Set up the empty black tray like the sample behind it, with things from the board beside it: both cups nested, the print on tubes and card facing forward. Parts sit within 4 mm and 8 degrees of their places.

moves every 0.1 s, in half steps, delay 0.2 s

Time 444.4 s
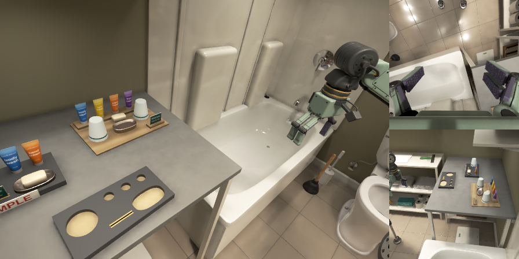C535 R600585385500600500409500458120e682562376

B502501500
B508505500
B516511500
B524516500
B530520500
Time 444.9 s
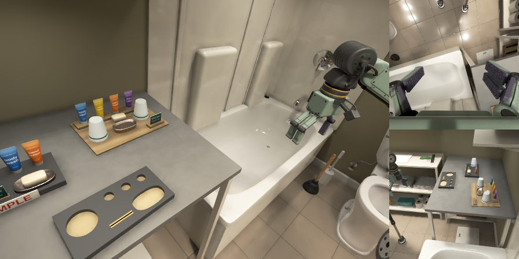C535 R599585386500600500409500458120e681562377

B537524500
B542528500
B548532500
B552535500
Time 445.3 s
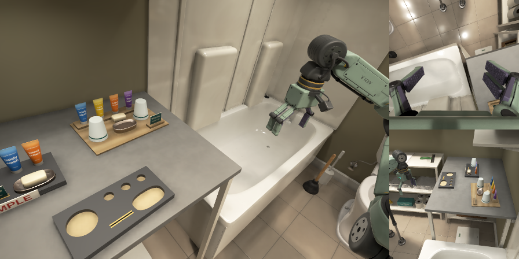C535 R584585395500600500409500458120e668562385

B554536500
B556537500
B557538500
B556537501
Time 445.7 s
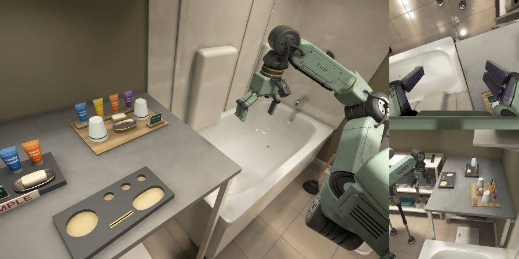C535 R560585410500600500409500458120e645562399

B555536500
B553535500
B549533500
R501498499 B545530500
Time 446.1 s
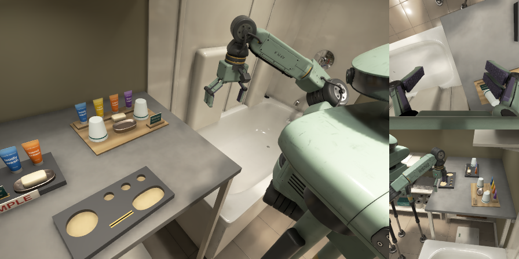C535 R535585426500600500409500458120e619562415

B538525500
B533521500
B527518500
B519513500
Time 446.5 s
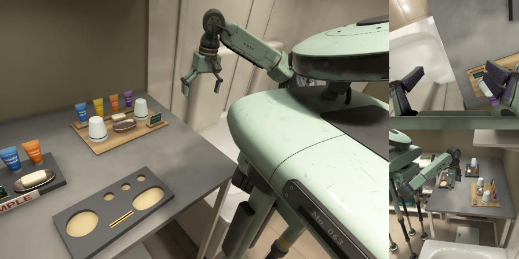C535 R515585438500600500409500458120e599562428

B511508500
hold
hold
hold
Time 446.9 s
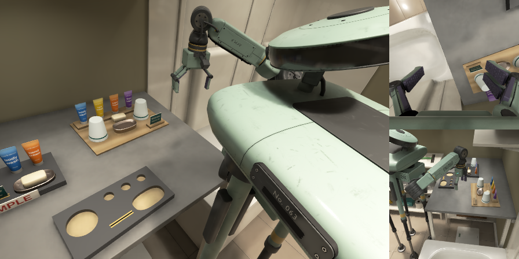C535 R508585442500600500409500458120e589562434

hold
hold
R500498500
R500488500e500488500
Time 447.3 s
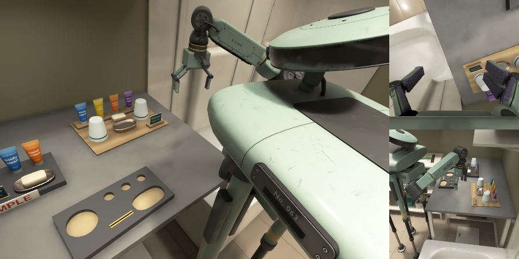C535 R508585442500600500409500458120e589562434

R500472500e500472500
R500460500e500460500
R500456500e500456500
R500462500e501460501
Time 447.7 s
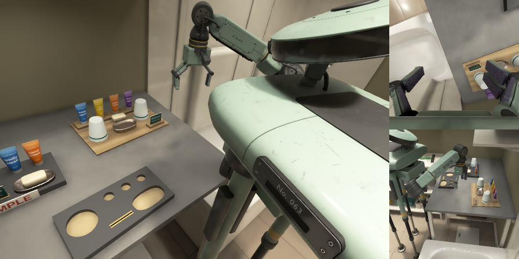C535 R508581442500600500409500458120e589559434

R500476500e501474501
hold
hold
R475510509500506500460
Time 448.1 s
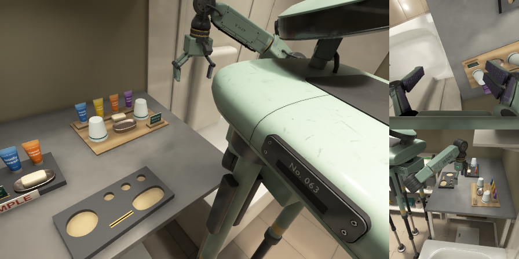C535 R508574442500600500409500458120e589551434

R448522520500512500460
R425534531500516500460
R417540537500518500460e429508535
R410542539501520501460e418522544
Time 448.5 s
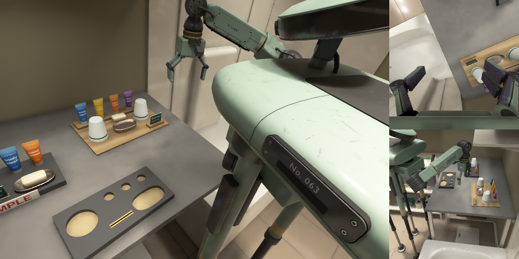C535 R502576444500600500407500463116e585550435

R405544540501520501500
R404546539501520501500
R407546539501520501500
R407548539501520501500
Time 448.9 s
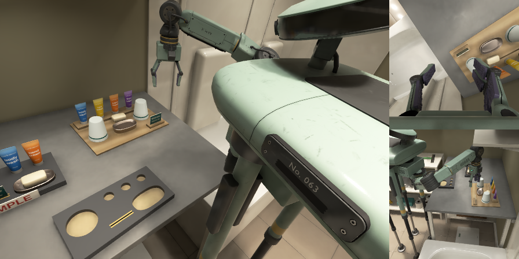C535 R480587453501600499402501478077e568553443

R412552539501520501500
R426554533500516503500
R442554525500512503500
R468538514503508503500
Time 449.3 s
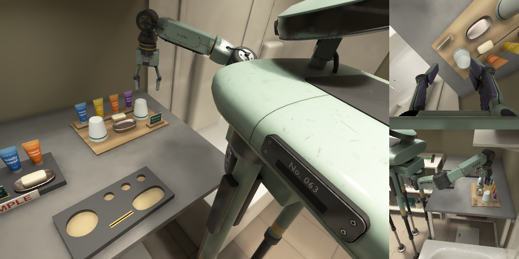C535 R461597461501600499400501493068e549556447

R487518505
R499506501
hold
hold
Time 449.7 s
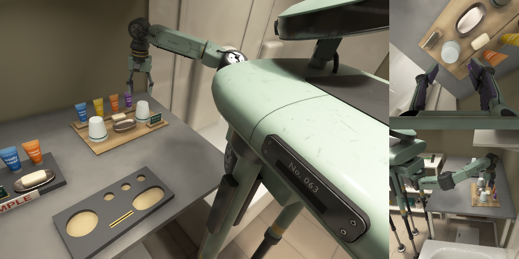C535 R455604463500600500400500497068e542560448

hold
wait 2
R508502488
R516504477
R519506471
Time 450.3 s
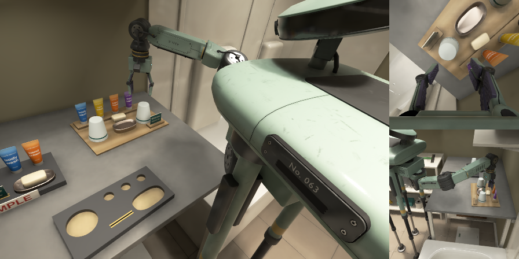C535 R455604463500600500400500497068e543560448

R519510471499500499500
R512512481
R504510496
R500506500
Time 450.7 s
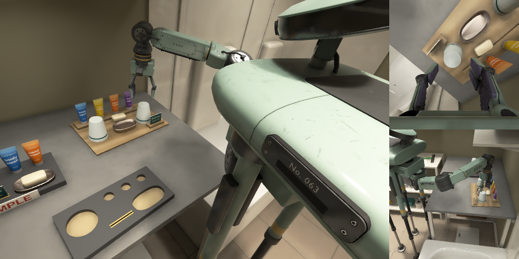C535 R459606458500600500400500497068e547560448

hold
hold
hold
R500518500
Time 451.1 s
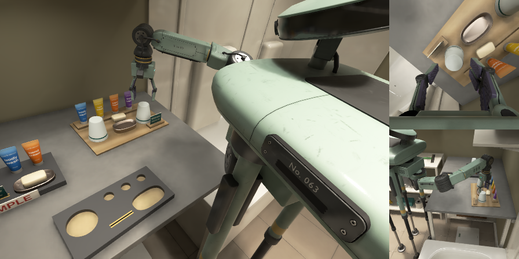C535 R459607457500600500400500497068e548560449

R500536500
R501544501
R500540500
R500536500
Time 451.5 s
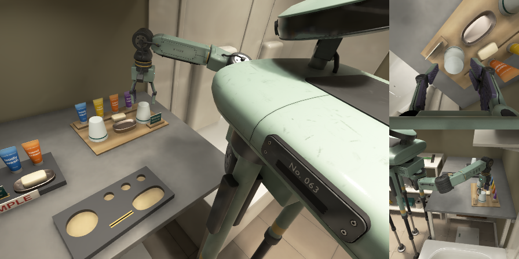C535 R459612457500600500400500497068e548562450

R499532501
R500524500
R500516500
hold
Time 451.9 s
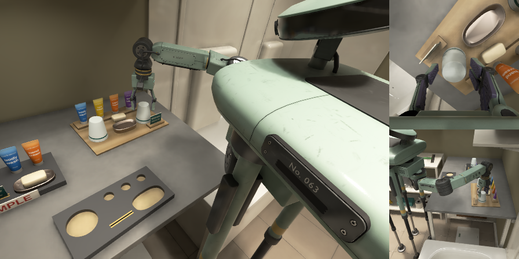C535 R459620457501600500400501497068e549566451

R500502500
hold
hold
R500500500501500501481
hold
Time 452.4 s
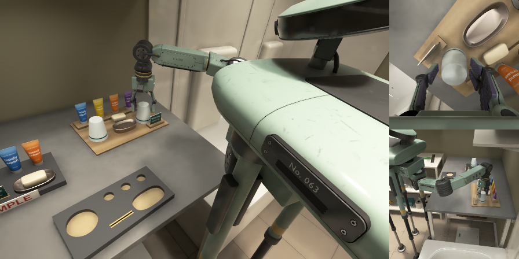C535 R459622457500600500400500497068e549567451

hold
hold
hold
hold
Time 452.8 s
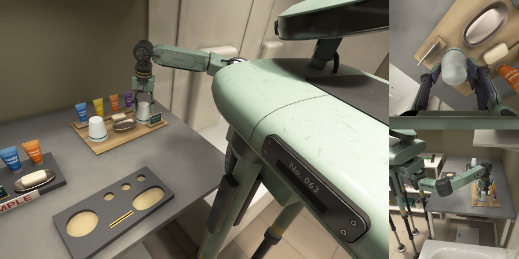C535 R459622457500600500400500497055e550567451

R499494499
R498472496
R499448486
R495442455e491480492
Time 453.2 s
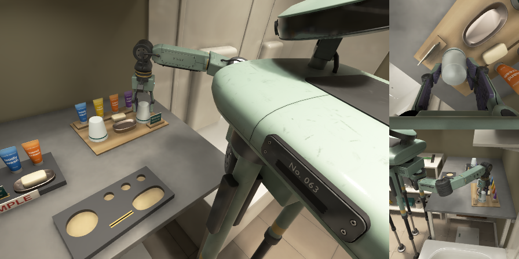C535 R459620457500600500400500497054e549566451

R490450420e484492496
R488466401
R487478396
R487488390
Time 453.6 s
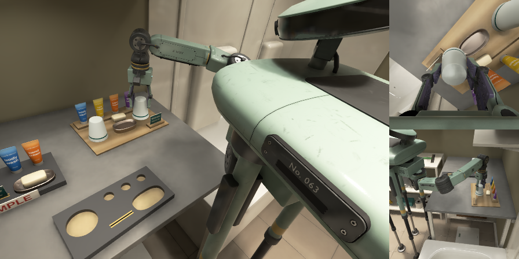C535 R458609445499600501400499497053e548563450

R487494390e462508500
R487498390e453512500
R487500390
R487500393e446500491
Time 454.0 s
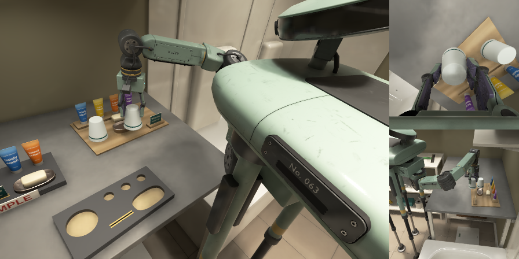C535 R456606421500600501400500497053e542560448

R487502393e436514493
R487506393e434504486
R487506390e433492476
R487506390e423508475
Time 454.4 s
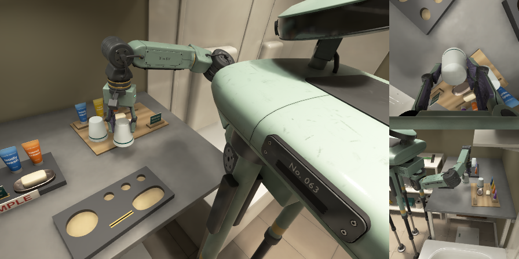C535 R453607397500600501400500497053e529561446

R486508392497500500500e420512469
R486508394e428496460
R487506393e422502455
R489508391e415516451
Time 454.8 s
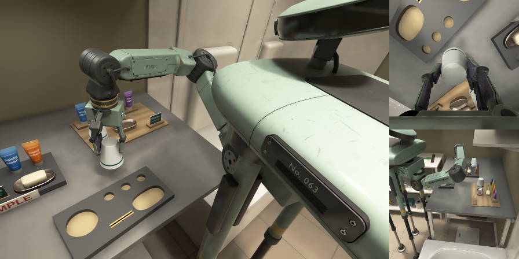C535 R451609372500600500400500498053e513561440

R487512393e421508444
R486514392
R487514393e429508432
R489522406e430532438
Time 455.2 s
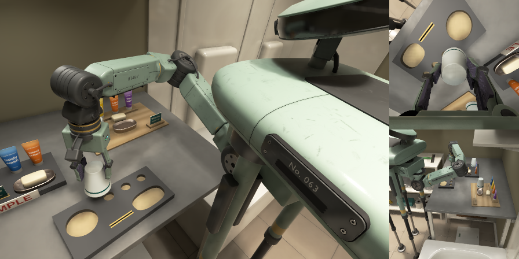C535 R448611349500600500400500498053e495562428

R490526428
R494522459
R499512486
hold
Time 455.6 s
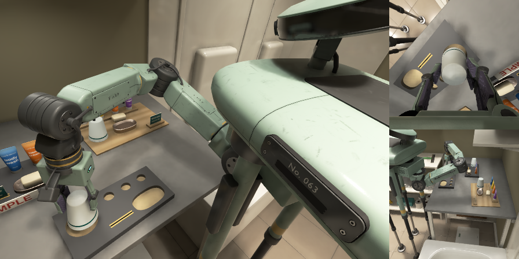C535 R446615330500600500400500497053e481565414

R500502503
hold
hold
R499506501
R496512502
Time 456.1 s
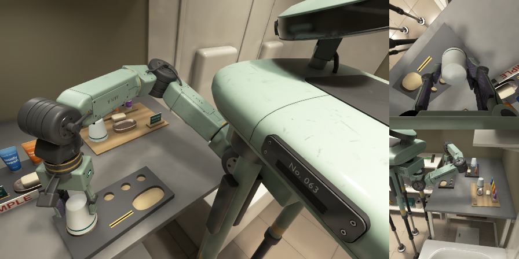C535 R447617329500600500400500498053e480566413

R496516502
R499520501
R500518500
R500512500
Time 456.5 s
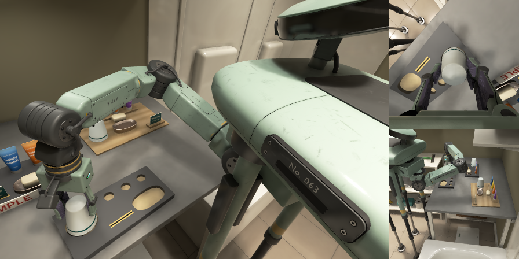C535 R446619329500600500400500498053e480567413

R500506500
hold
hold
R500502500500500500515
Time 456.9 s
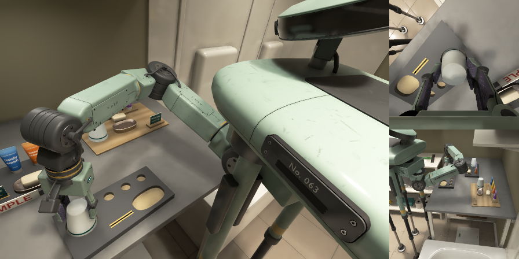C535 R446622329500600500400500498053e480568413

hold
hold
hold
hold
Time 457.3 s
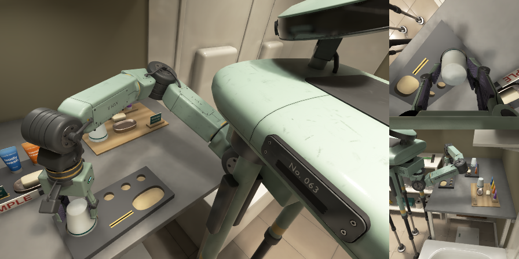C535 R446622329500600500400500498060e480568413

hold
R500486500
R500460500
R499438510
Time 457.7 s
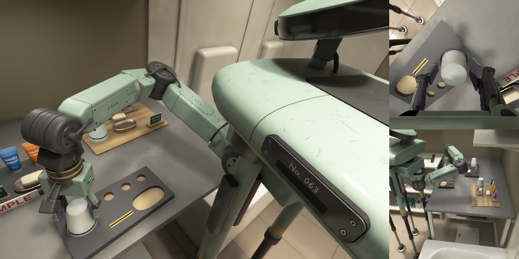C535 R446622329500600500400500498069e480568413

R495426526
R488440551
R479462579
R477482596
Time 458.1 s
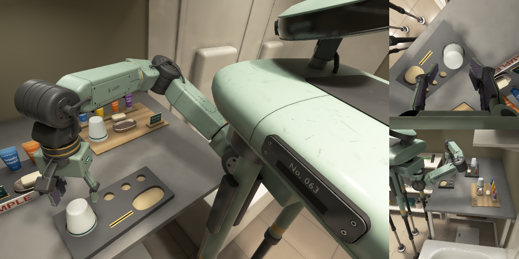C535 R445608333499600499400499497069e482563414

R477490599
R474492601
R476494600
R476496600
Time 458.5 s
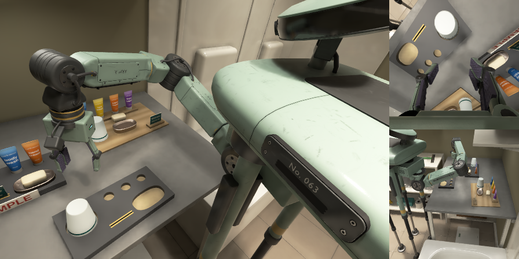C535 R440604352500600499400500498069e490564424

R477498599
R475498597
R475498597503502500500
R477500599e532486516
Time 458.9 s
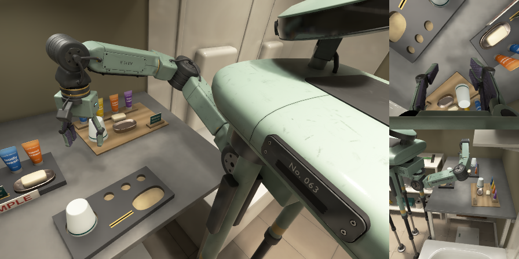C535 R435603374500600499400500497069e498567433

R476500600e530486514
R476502603e522500515
R476506600
R477512593
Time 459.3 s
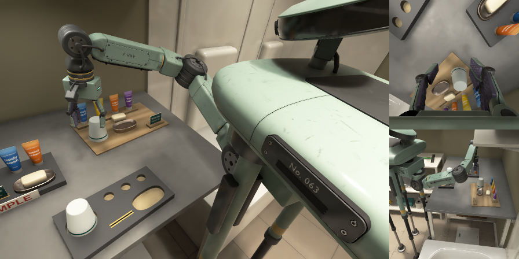C535 R428603398500600500400500498069e505567438

R480520580
R488522554
R494516524
R497508503
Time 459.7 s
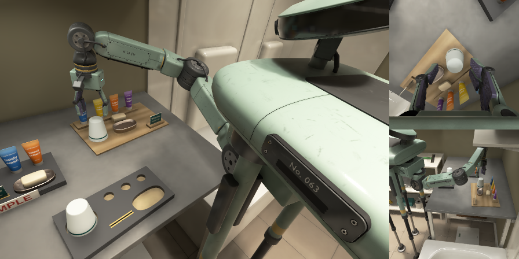C535 R423606417500600500400500498069e507569440

R500504497
hold
R500502500
hold
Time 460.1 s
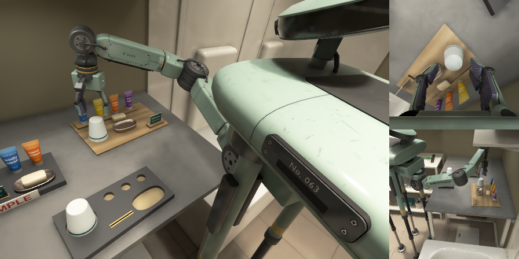C535 R423608419500600500400500498069e507571441

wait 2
R501516499
R501534499500498500500
R500542500
R499540499
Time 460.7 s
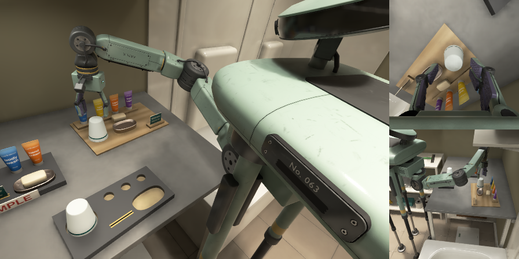C535 R423609419500600500400500498069e507571441

R500534500
R501530499
R500522500
R500514500
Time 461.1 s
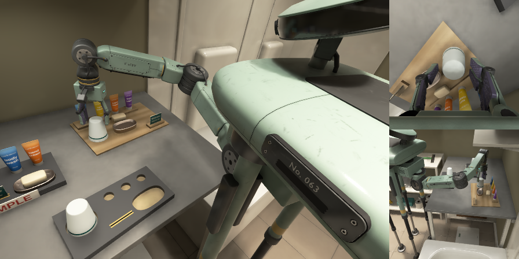C535 R423618418500600500400500497069e508576443

R500506500
hold
hold
R500500500500500500481
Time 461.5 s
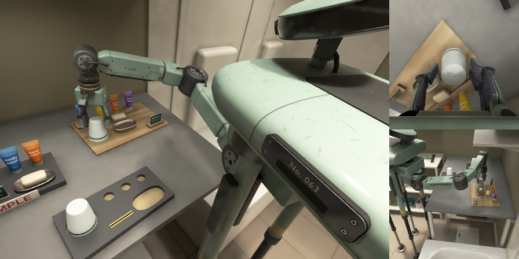C535 R423621418500600500400500497069e508577443

hold
hold
hold
hold
hold
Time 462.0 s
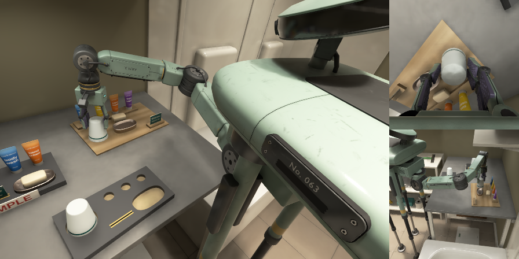C535 R423621418500600500400500497055e508577443

R501486496
R504462490
R509448467
R516450430
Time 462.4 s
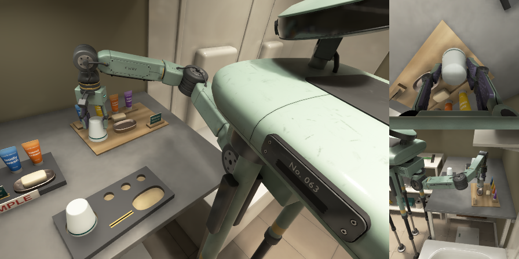C535 R423620418500600500400500497053e508577443

R522460406
R524468400
R524470397
R524472397
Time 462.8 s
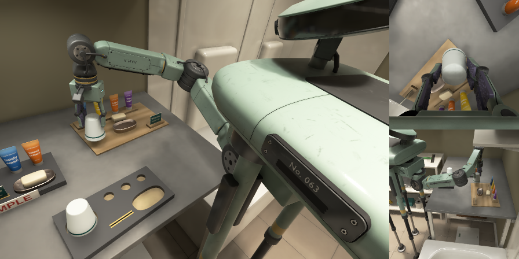C535 R427610405499600501400499497053e507571441

R524474397
R526476396499500499500
R524476394
R524478397
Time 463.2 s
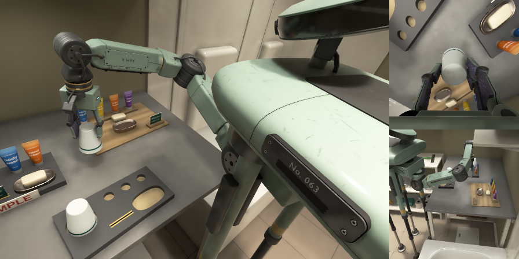C535 R432604383500600501400500497053e502565435

R524480397
R524480397
R524480394
R524484397e461484445
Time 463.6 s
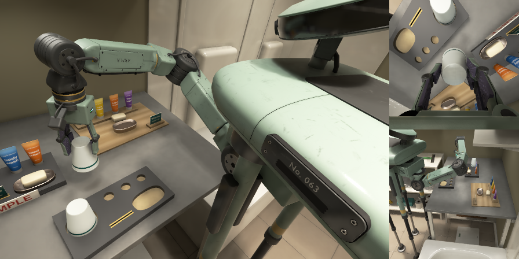C535 R438599360500600501400500498053e495559426

R523492401e450510445
R519504414e453518451
R513512441
R506510473
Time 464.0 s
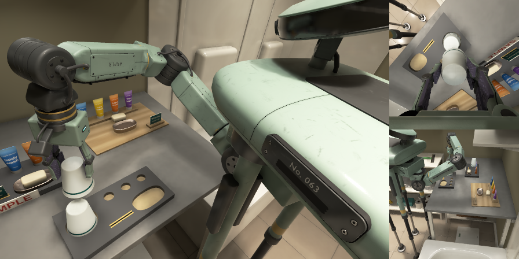C535 R444596337500600501400500497053e486556413

R503508494
hold
R499502501
hold
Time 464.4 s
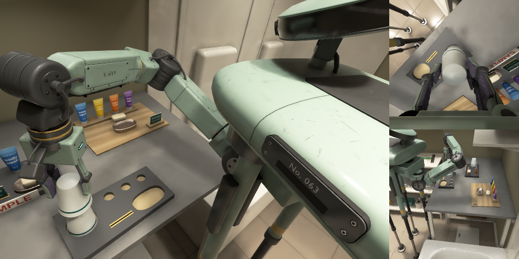C535 R446598329500600500400500498053e482557409

hold
hold
R500508500
R500518500
R500534503
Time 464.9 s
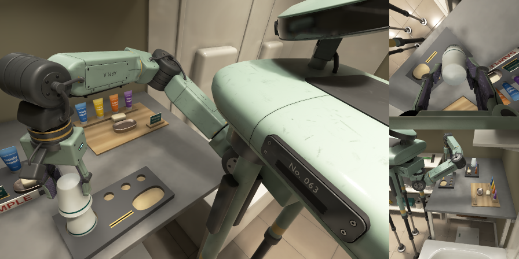C535 R446598329500600500400500498053e482558409

R499544501
R500548500
R500550500
R500544500
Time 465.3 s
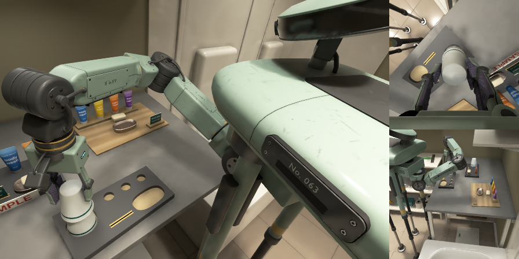C535 R446605329500600500400500498053e482560410

R500536500
R500526500
R500516500
R500510500
